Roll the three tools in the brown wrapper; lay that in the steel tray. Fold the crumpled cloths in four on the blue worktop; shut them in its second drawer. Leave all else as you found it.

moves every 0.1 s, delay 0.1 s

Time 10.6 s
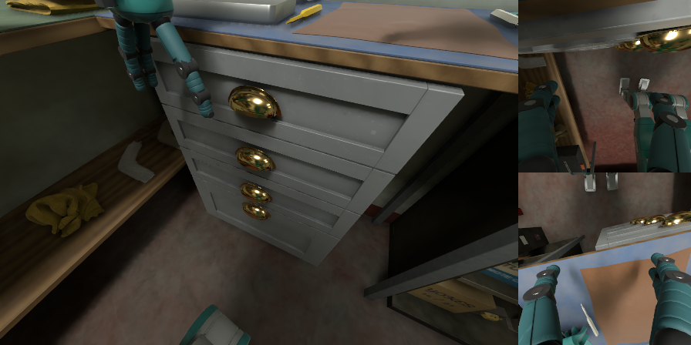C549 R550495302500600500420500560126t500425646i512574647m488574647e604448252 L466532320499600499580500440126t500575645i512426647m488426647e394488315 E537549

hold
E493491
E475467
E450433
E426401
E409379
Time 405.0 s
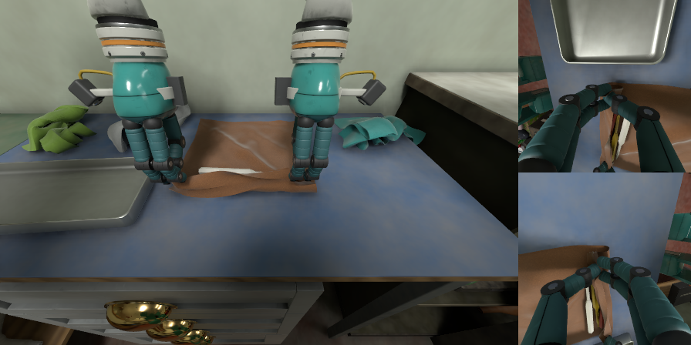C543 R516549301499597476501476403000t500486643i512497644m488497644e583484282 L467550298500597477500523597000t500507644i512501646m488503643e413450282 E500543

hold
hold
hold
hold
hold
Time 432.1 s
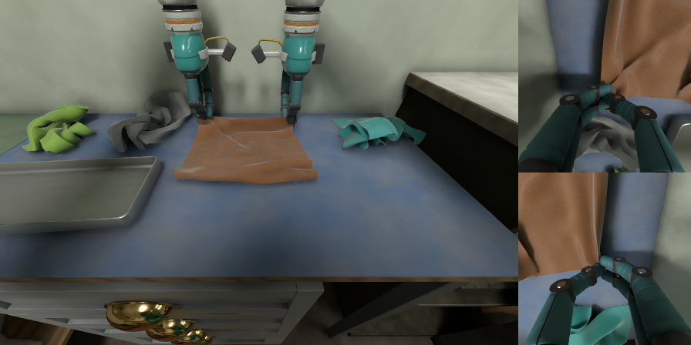C543 R518547348500600502500498600000t500491646i512502647m488501647e561481286 L469548348500600502499502400000t500504645i512502645m488502645e437456288 E500543

hold
L500499500
hold
hold
hold
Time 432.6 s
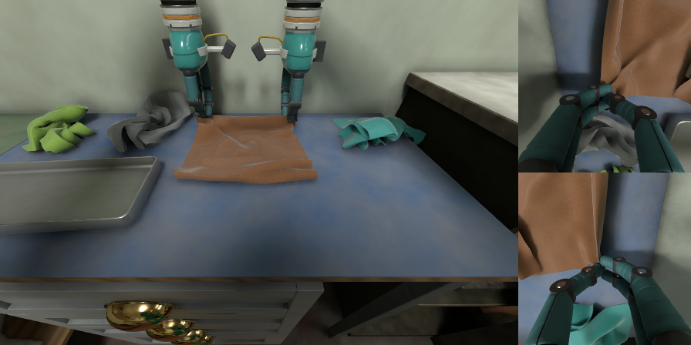C543 R518547347500600502500498600000t500491646i512502647m488501647e562480286 L469548347500600502499502400000t500504645i512502646m488502645e437455288 E500543

hold
L499502500
hold
hold
R500501500 L500501500
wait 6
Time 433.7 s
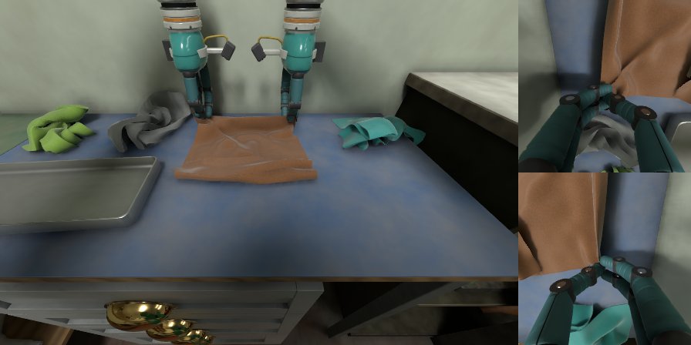C543 R518547347500600502500498600000t500491646i512502647m488501647e562480286 L469548347500600502499502400000t500504645i512502646m488502645e437455288 E500543

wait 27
R500496498 L500496498
R500491497 L500491496
R501483496499500500500 L500484494
R500479494 L500481492499500500500
R500477493499500500500 L500478491e495479496
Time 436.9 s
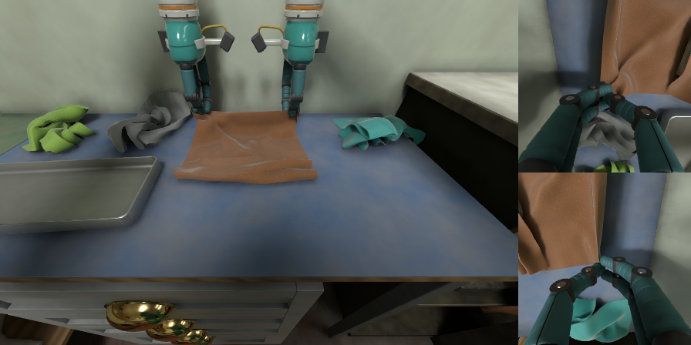C543 R518540345500600501500499600000t500491646i512502647m488501647e565478287 L469542345500600502499502400000t500504645i512502646m488502645e434449287 E500543

R500478491 L500479489498500500500e495478495
R500479489 L500480488e494479494
R500480487 L500482486
R500480486 L500481485i500514492
R500484483499500500500e513490499 L500483483
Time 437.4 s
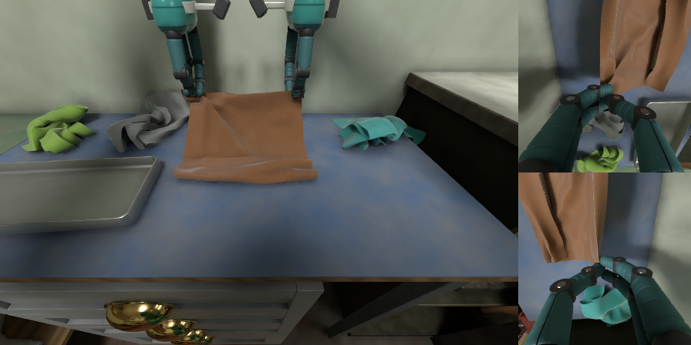C543 R518529339500600501500499600000t500491646i512502647m488501647e571473287 L469531338500600500499500400000t500502644i512503645m488503645e431438283 E500543

R501485482 L500485483
R501485481 L500486482
R500488479 L500488480
R499489478 L500489479
R500491478 L500491478
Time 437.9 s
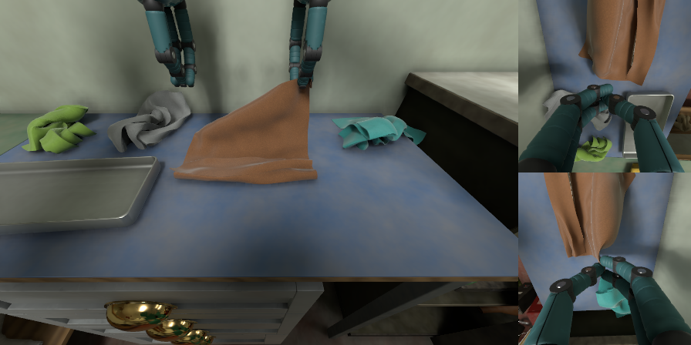C543 R518522330500600501500499600000t500491646i512502647m488501647e577470286 L469525329500600500499500400000t500502644i512503645m488503644e427430280 E500543

R500492477500500500500 L500492478500500500500t500504502i500494502m500493502
R500494476501500500500 L500494477501500499500i500493502e488488490
R500496476502500500500 L500496476502500500500i500494501e488489490
R500498476502500500500 L500498476503500500500t500501500i500498500m500498501e492487490
R500500476502500500500 L500500476503500500500t500498499i500500499m500500499
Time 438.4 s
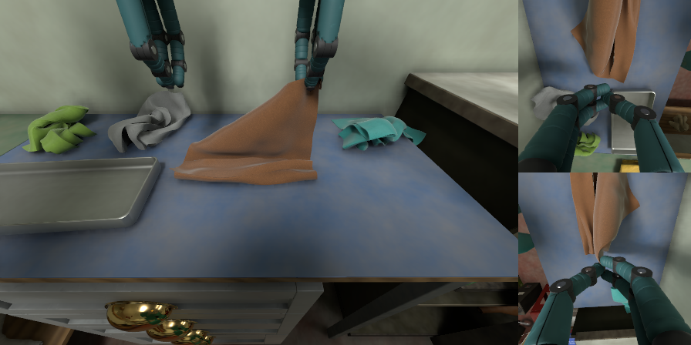C543 R518519316500600504500496600000t500491646i512502647m488501647e586469283 L468522315500600504499504400000t500503644i512499646m488499645e421421273 E500543

R500501476503500500500 L500501477503500500500t500499499e492491492
R500503476503500500500 L500503477502500500500t500502500i500498500m500498500e490496494
R500506476502500500500 L500506476502500500500t500503500i500497501m500497501e493496495
R500507477502500500500 L501506477503500500500t500502500i500498501
R500509477503500500500 L500508478503500500500t500502500i500498501e497497497
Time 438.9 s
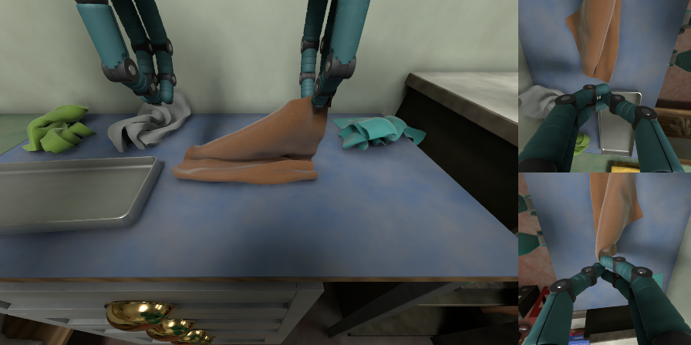C543 R518520304500600509500491600000t500491646i512502647m488501647e590470282 L468523304500600509499509400000t500503643i512499645m488499645e418418270 E500543

R500511478503500500500 L500511479503500500500e494503500
R500513479503500500500 L500513479503500500500t500503500i500497501m500497501e494507503
R500513480504500500500 L500514481504500500500e495508504
R500516481504500500500 L500516482504500500500t500503501e500508505
R500516482504500501500 L500516483504500500500m500496502
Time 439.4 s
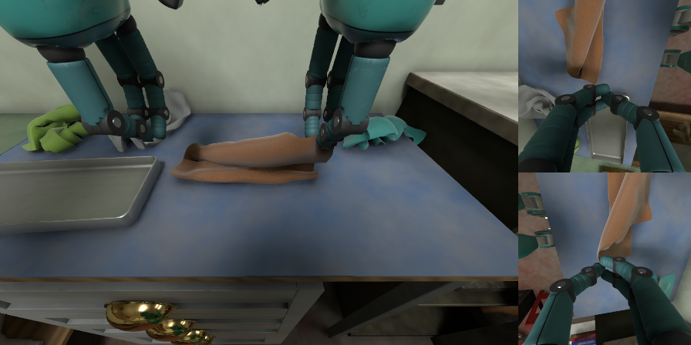C543 R518527293500599516500484599000t500491646i512502647m488501647e592474281 L468529293500599516499516401000t500504642i512499645m488499644e416419271 E500543

R500518483504500500500 L500518483505500500500
R500519485504500500500 L500519484505500500500t500503501i500496502m500495502
R500515489504500500500 L500514489504500500500
R500510492503500500500 L500510493503500500500
R500505496 L500505497i500495502
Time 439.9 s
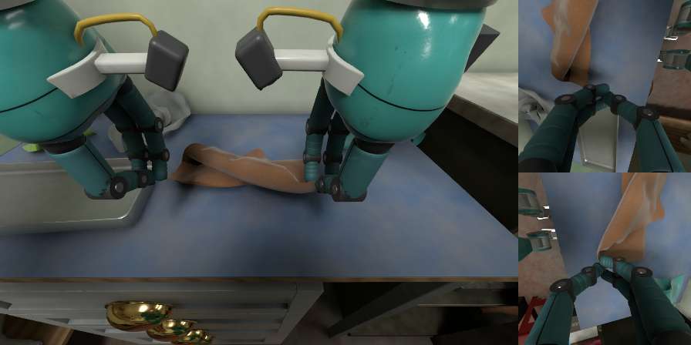C543 R518536285500597524500476597000t500491646i512502647m488501647e592481279 L468538285500597524499524403000t500504643i512498645m488498645e419425275 E500543

L500502498t500504500i500495501
Lt500503500i500496501m500497501
R500500500 Lt500497499i500502499m500502499
Lt500487494i500510495m500510495
Lt500480489i500517491m500516491
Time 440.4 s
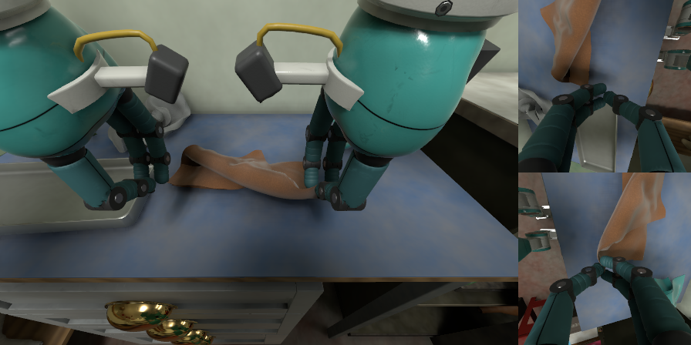C543 R518537285500597524500476597000t500491646i512502647m488501647e592481279 L468539285500597525499525403000t500506642i512495646m488496646e419426276 E500543

Lt500485492i500513494m500513494
L500499501t500493497i500507497m500507497
Lt500500501i500501500m500501500
Lt500504502i500498501m500498501
Li500498501m500498501
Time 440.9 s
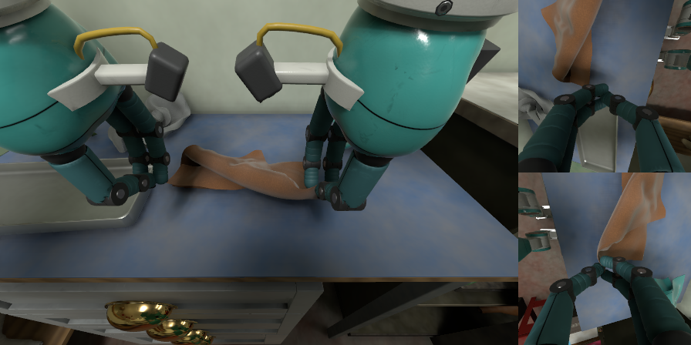C543 R518537285500597524500476597000t500491646i512502647m488501647e592481279 L468538285500597525499525403000t500504643i512496646m488496646e419426275 E500543

hold
hold
hold
hold
hold
Li500501500m500501500
Lt500500501
hold
hold
hold
hold
Li500501499
hold
Li500502499m500502499
Lt500499500
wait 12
Lm500502499
Li500502499
hold
hold
L500499502499503500500
L501499505499507501500t500505501i500496500m500496500
L502498510498511502500t500516502i500485501m500485501
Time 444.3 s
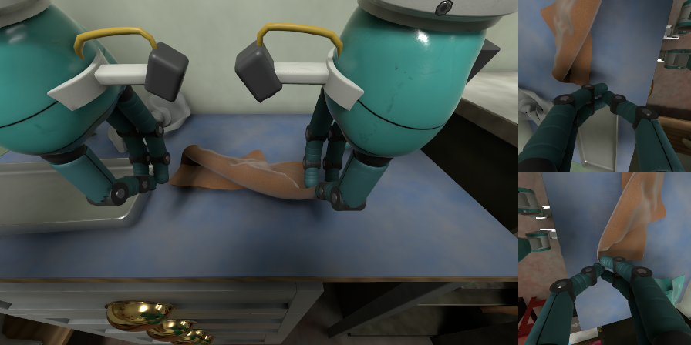C543 R518537285500597524500476597000t500491646i512502647m488501647e592481279 L468538285500597524497524403000t500504644i512496646m488496646e419425275 E500543

L503497513497515503500t500523502i500481501m500481501
L504497513497517503500i500482500m500482500e497500500
Re500497501 L504497513497517503500
L503498513496517503500i500494500m500494500
L503496514497518503500
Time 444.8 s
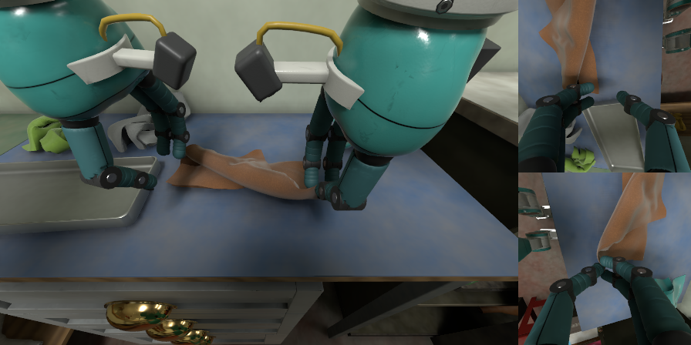C543 R518537285500597524500476597000t500491646i512502647m488501647e592480280 L470537292501598518468518407035t500527646i512475646m488475646e419423275 E500543

R500501499 L503498513497518503500
L504497513497517503500
L504497513497517503500
L504498514497518503500
L507500514497518503500
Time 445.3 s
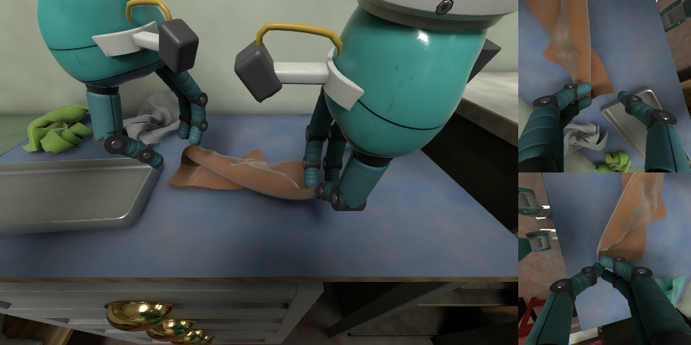C543 R518537285500597524500476597000t500491646i512502647m488501647e592481279 L472535299501599511439510422037t500528646i512474647m488474647e420426276 E500543

L510502514497517502500
L513504514498517502500
L516506514499518502500
L518507514499518501500e515513509
L518508514498518501500e515514509
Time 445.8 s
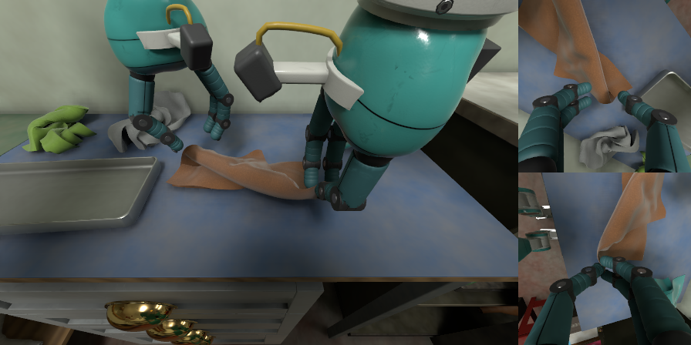C543 R518537285500597524500476597000t500491646i512502647m488501647e592481279 L478537306500600507418504443037t500528646i512474647m488474647e424431280 E500543

L518508514498518501500
L519508514498517501500
L519507514499517500500
L518508514499518500500
L518508514499518501500
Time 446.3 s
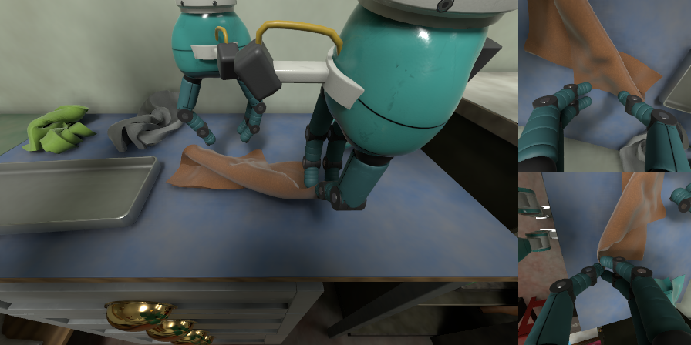C543 R518537285500597524500476597000t500491646i512502647m488501647e592480280 L488541313501600503404501472037t500528646i512474647m488474647e432440284 E500543

L518507514498517501500
L514506511499513501500
L510504508500509500500
L505502504500505500500
hold
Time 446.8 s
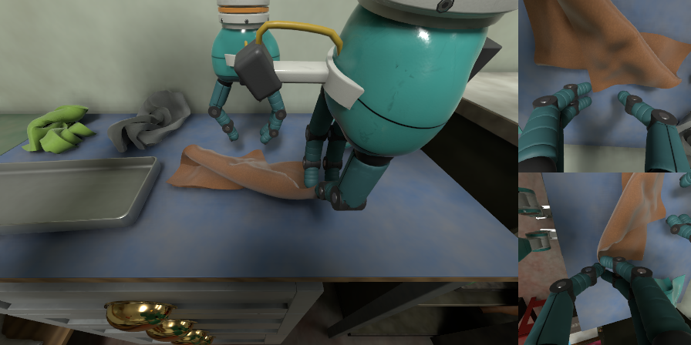C543 R518537285500597524500476597000t500491646i512502647m488501647e592480280 L496545319500600500400500499037t500528646i512474647m488474647e439449287 E500543

hold
hold
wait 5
L500502500
L501505500500499500500
L502509499500499501500e507503501
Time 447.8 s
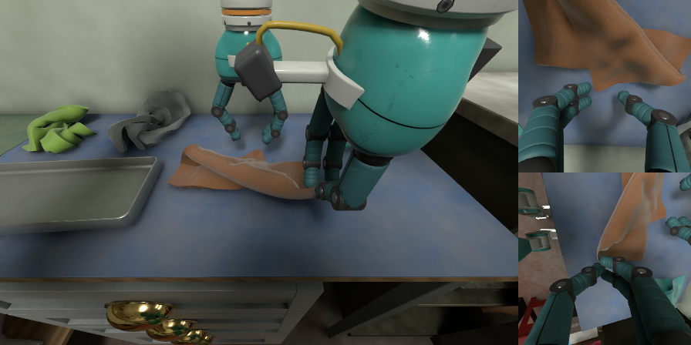C543 R518537285500597524500476597000t500491646i512502647m488501647e592481280 L497545320500600500400500500037t500528646i512474647m488474647e440450287 E500543

L503512499500498501500e509504501
L503513499
L503513499500498500500
L503513499
L503512499500498501500
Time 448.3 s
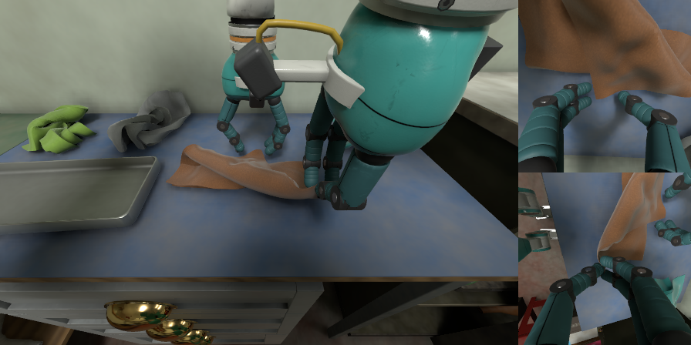C543 R518537285500597524500476597000t500491646i512502647m488501647e592480280 L498552319499600500400499497037t500528646i512474647m488474647e443454288 E500543

L502509500
L502507500
hold
Lm500499500
Li500498500
Lm500498500
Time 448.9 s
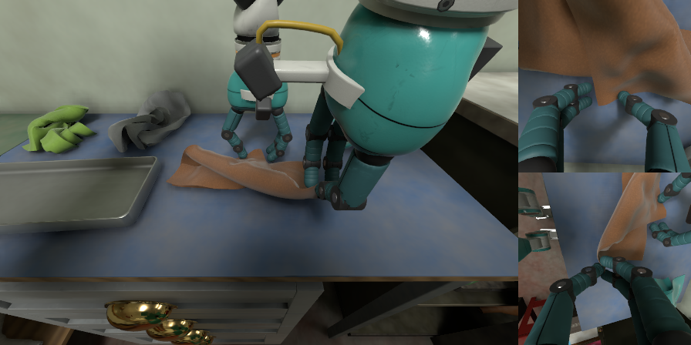C543 R518537285500597524500476597000t500491646i512502647m488501647e592480280 L499555319498600500400498496036t500528646i512474646m488474646e445456288 E500543

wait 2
Li500497501m500498501
Lt500494500i500503501m500504501
L499502500
Lt500494499i500504500m500505500
Lt500494500i500505500m500506500
Lt500495500i500505500
Lt500495500i500505500m500506500
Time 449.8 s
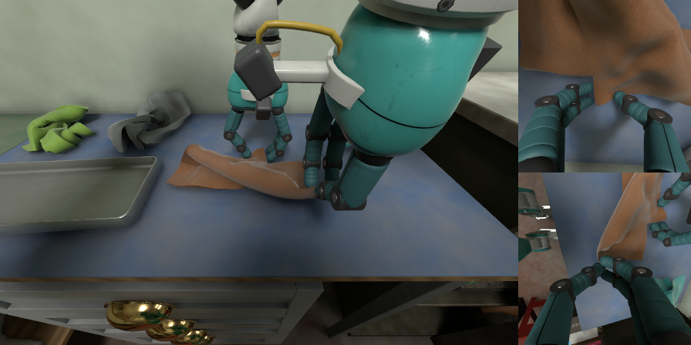C543 R518537285500597524500476597000t500491646i512502647m488501647e592481280 L499555319499600500400499496025t500520645i512478647m488476647e445456288 E500543

Lt500495500i500505500m500507499
Lt500495500i500505500
Lt500495500i500505500m500507499
Lt500495500i500505500
Lt500495500i500505500
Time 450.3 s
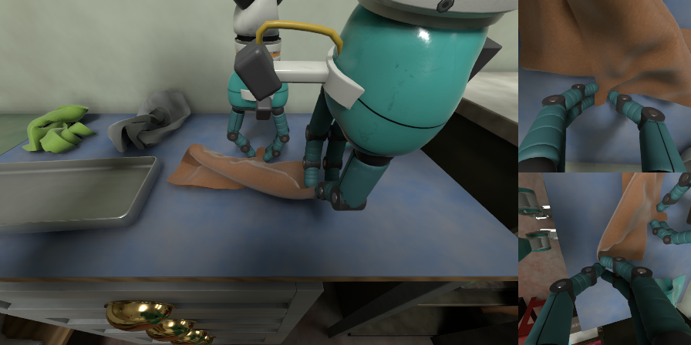C543 R518537285500597524500476597000t500491646i512502647m488501647e592481280 L499555319499600500400499496015t500513646i512484647m488478647e445456288 E500543

Lt500495500i500506500m500506500
L498503499t500495500m500505500
Lt500495500i500507499m500505500
Lt500495500i500508499m500506500
Lt500496500m500506500
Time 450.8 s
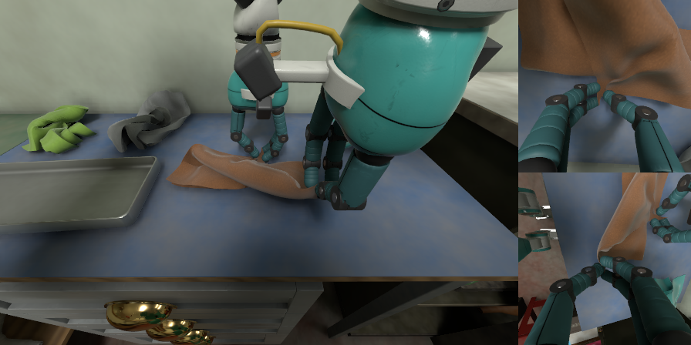C543 R518537285500597524500476597000t500491646i512502647m488501647e592481280 L499555319499600500400499495002t500505646i512486648m488487647e445456288 E500543

Li500508499m500506500
Li500508499m500506500
Li500509498m500507499
Li500509498m500507499
Lt500497499i500509498m500508499
hold
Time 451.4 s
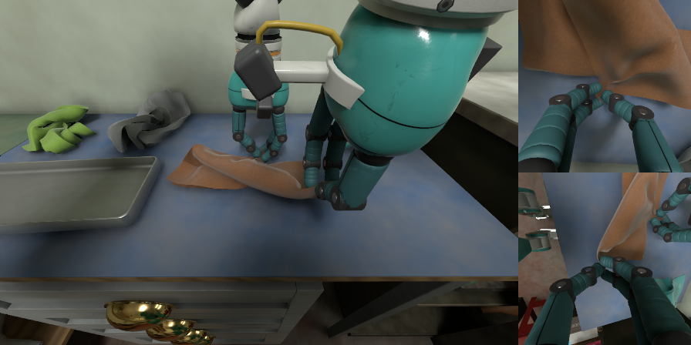C543 R518537285500597524500476597000t500491646i512502647m488501647e592481280 L500555319499600500400499495000t500504647i512488648m488493648e445456288 E500543

Li500510498m500504498
Lm500503498
Lt500496498i500505498m500506498
Lt500487493i500512494m500513494
Lt500478487i500520490m500520490
Lt500473482i500525487m500525486
